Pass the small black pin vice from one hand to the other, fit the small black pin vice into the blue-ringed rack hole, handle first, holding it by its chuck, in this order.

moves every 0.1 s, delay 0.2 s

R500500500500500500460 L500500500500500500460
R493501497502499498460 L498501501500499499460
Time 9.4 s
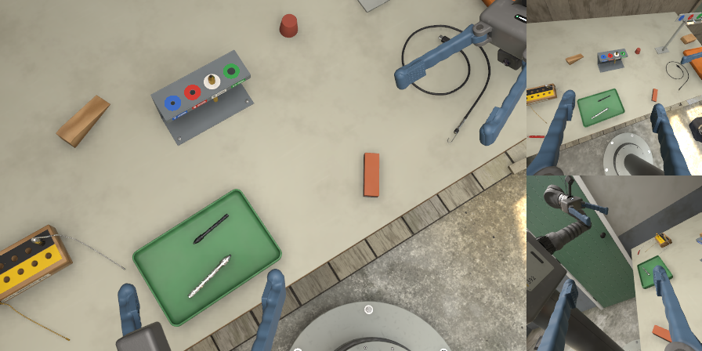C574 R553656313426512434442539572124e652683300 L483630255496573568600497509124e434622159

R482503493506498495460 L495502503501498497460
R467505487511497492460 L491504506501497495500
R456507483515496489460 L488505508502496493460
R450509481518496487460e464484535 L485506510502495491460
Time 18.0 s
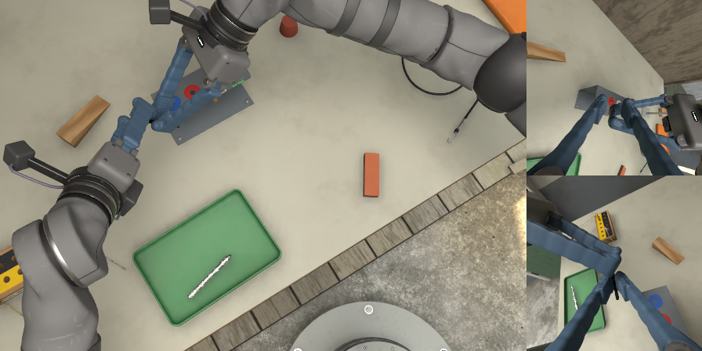C574 R461678317441568456458521588004e577653324 L455672318512557581564433538024e449664186

hold
L500500500500500500476
L500500500
hold
hold
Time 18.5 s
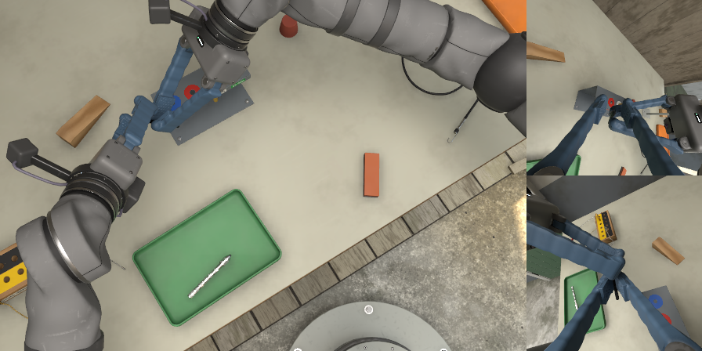C574 R461678317441568456458521588004e577653324 L455672319512557581564433538024e449664187

hold
hold
hold
hold
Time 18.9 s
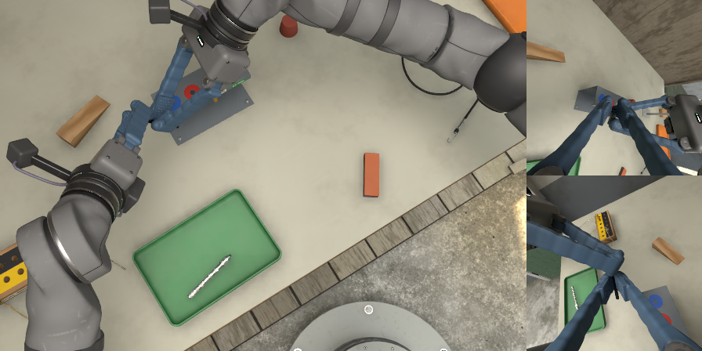C574 R461678317441568456458521588004e577653324 L455672318511557581564433538006e449664187

R500501500500500500505
hold
hold
hold
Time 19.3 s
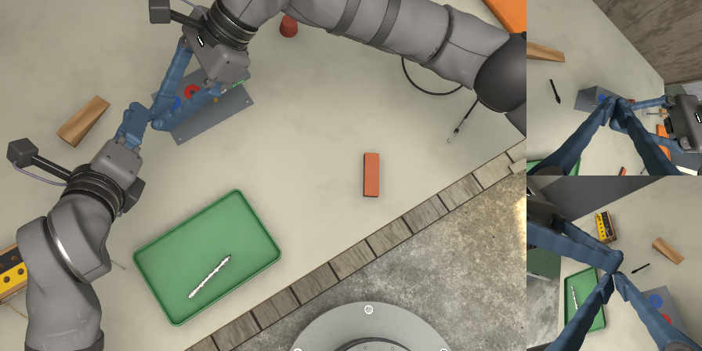C574 R461678317441568456458521588002e577653324 L455672318512557581564433538000e449664187

hold
hold
hold
hold
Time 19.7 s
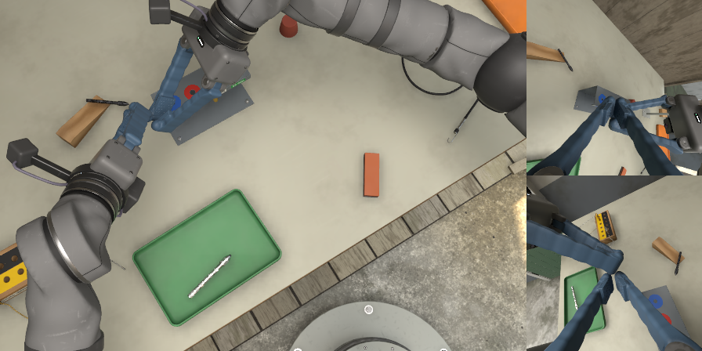C574 R461678317441568456458521588004e577653324 L455672318512557581564433538000e449664187

hold
hold
hold
hold
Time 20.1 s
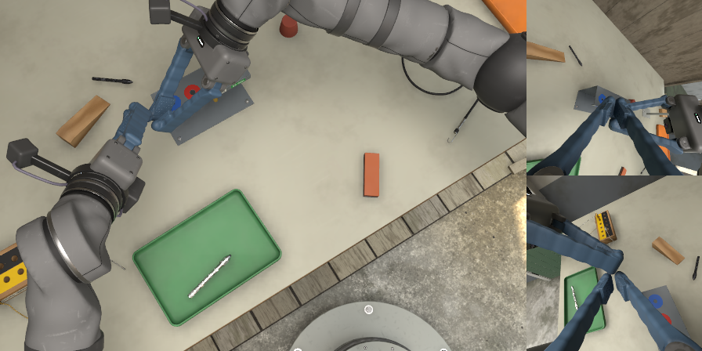C574 R461678317441568456458521588004e577653324 L455672318512557581564433538000e449664187

hold
hold
hold
hold
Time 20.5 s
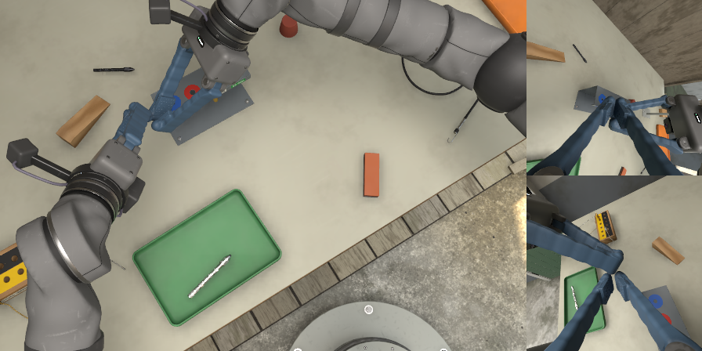C574 R461678317441568456458521588004e577653324 L455672318512557581564433538000e449664187

hold
hold
hold
hold
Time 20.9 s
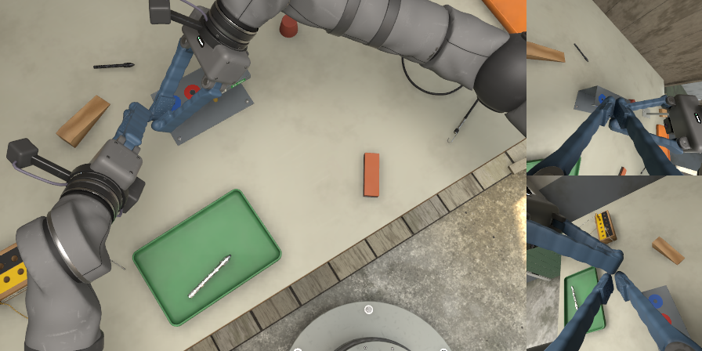C574 R461678317441568456458521588004e577653324 L455672318512557581564433538000e449664187

R499498511502500500500 L495495489500500500524
R498495522505500501540 L487491478
R496494531511499502540 L473493470
R494495532516498503540 L462501471
R492497534520497504540 L453513478
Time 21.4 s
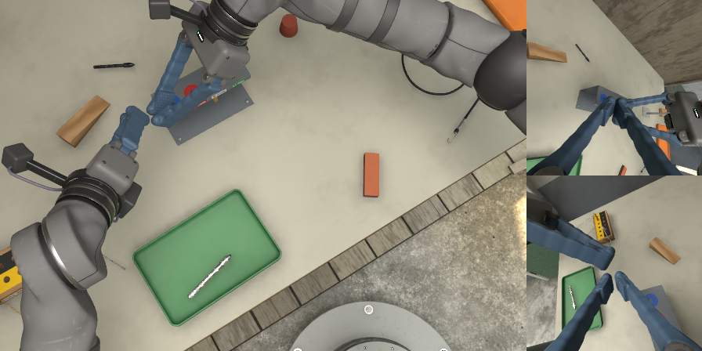C574 R461677320441569457458519589004e577651324 L453671315511557581564433538000e448663184

R489498535521497505540 L449521485
R487500535522497505540 L450527492
R486502535522497504540 L452530497
R485504534522498504540 L460530502
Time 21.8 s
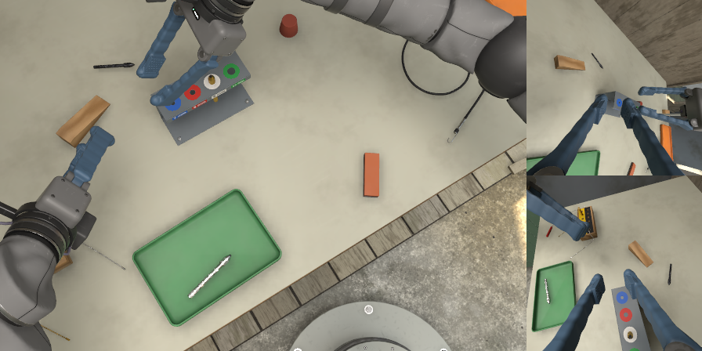C574 R458676333439574472454495589044e575644326 L437675307512557581564433538024e446662176

R484505534522498504540 L468528506
R483507532522498505535 L479523508
R482507531522497505500 L487518508
R482510530522497505500 L493510505
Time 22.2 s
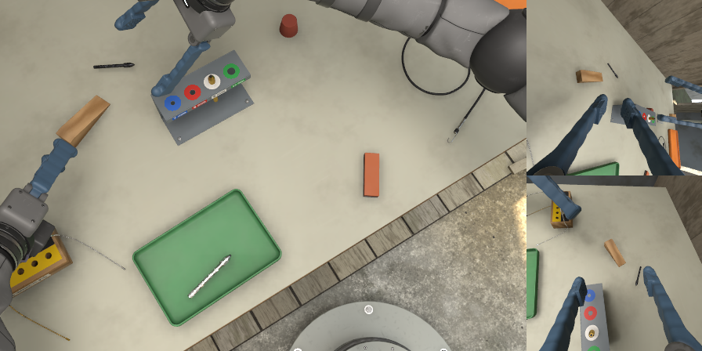C574 R453677344436576488452473584106e572642325 L424684307512557581564433537024e447663178

R482511529522498505500
R482513527522498505500e491511491 L499501500
R482515525522498505500
R483517524523498505500
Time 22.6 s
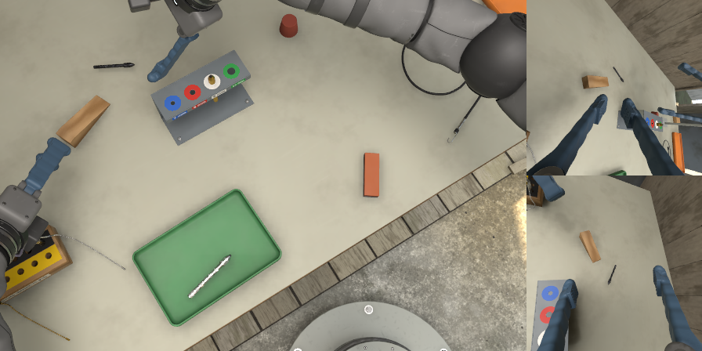C574 R447680355432573505451450571124e569642323 L420689309512557581564433537024e448663181

R484517522522498505500
R485518519522498504500
R485518518522498504500
R485520515522498505500
